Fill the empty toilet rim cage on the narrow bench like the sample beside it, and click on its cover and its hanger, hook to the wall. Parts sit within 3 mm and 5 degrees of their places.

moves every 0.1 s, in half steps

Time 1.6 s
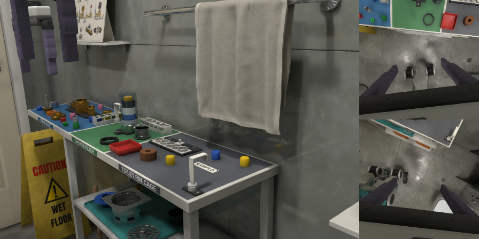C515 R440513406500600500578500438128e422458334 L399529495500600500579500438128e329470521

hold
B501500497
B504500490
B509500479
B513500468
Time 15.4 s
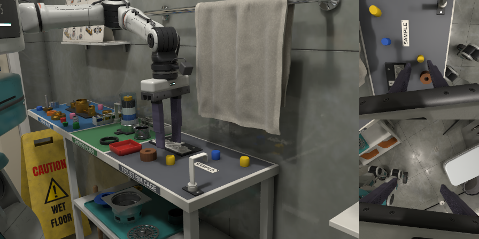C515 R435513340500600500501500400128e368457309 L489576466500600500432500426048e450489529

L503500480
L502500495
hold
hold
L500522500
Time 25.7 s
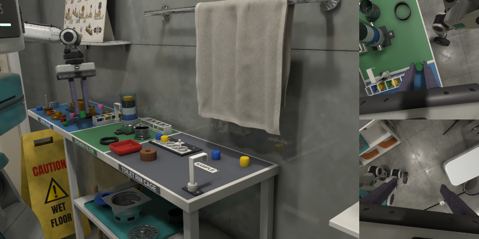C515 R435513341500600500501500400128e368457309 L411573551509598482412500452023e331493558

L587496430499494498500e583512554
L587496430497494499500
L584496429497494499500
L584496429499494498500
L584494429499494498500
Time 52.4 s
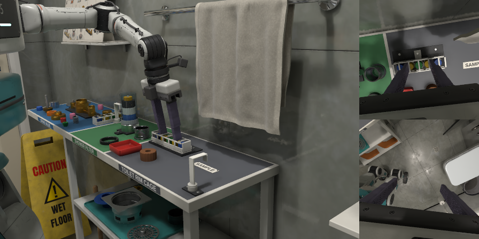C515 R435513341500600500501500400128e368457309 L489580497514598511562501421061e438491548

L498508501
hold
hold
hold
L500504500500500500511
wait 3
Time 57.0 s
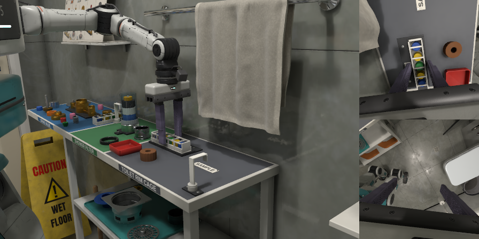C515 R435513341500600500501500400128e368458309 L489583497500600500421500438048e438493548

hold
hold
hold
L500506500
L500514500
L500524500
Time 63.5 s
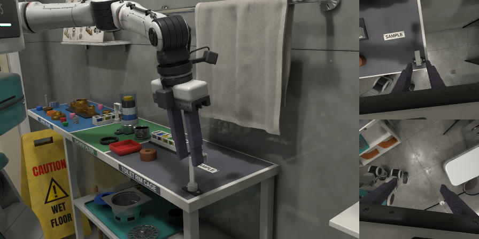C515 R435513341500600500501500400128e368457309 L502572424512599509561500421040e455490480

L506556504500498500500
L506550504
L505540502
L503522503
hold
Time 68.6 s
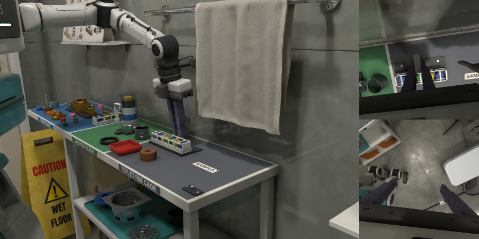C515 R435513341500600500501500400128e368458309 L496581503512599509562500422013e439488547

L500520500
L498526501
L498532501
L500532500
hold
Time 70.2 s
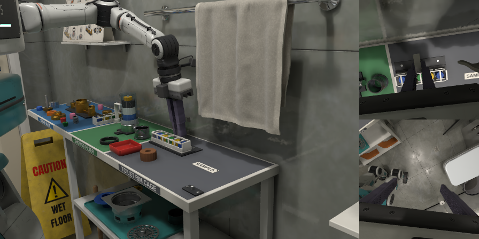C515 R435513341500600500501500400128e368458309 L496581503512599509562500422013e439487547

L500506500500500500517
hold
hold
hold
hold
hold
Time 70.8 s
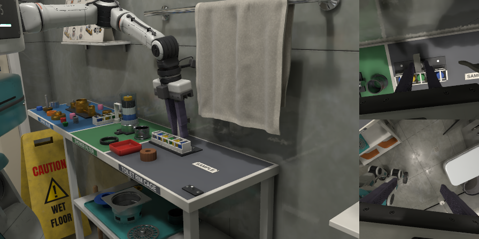C515 R435513341500600500501500400128e368458309 L496581503512599509562500422030e439488547

L500480500
L499456498
L497432497
L488420492500502500530
L470434477501512502500
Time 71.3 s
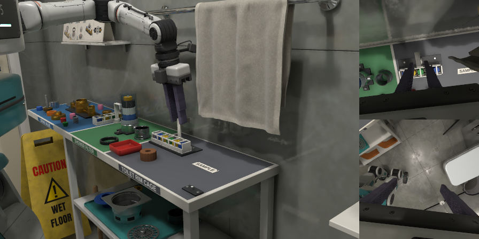C515 R435513341500600500501500400128e368458309 L495568502512599509561500421030e437482549

L451456461501524502500
L436470452500532500500e490478506
L429476444500534500500
L429482444501532502500
L435484448499528503500
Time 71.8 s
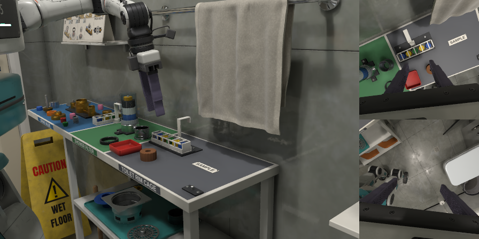C515 R435513341500600500501500400128e368458309 L478559489515599506537500407060e435477550

L448488460499522503500
L465492475500516500500
L484496487
hold
L500500500499500503500
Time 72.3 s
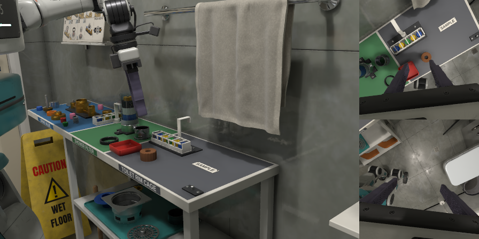C515 R435513341500600500501500400128e368458309 L470557482515599504525500403060e435476549

hold
hold
hold
hold
hold
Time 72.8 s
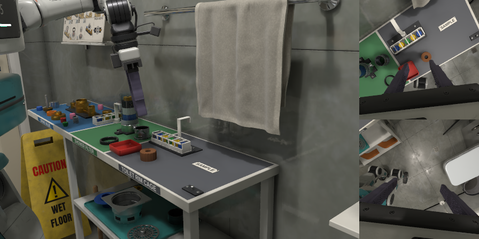C515 R435513341500600500501500400128e368458309 L470557482514599504525500403060e435476549

hold
hold
hold
hold
hold
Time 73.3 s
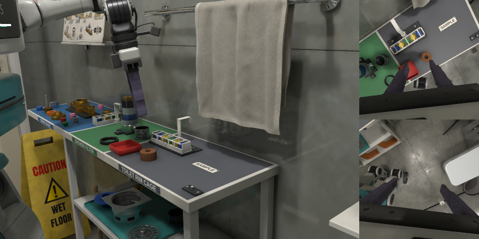C515 R435513341500600500501500400128e368458309 L470557482514599504525500403060e435476549

done
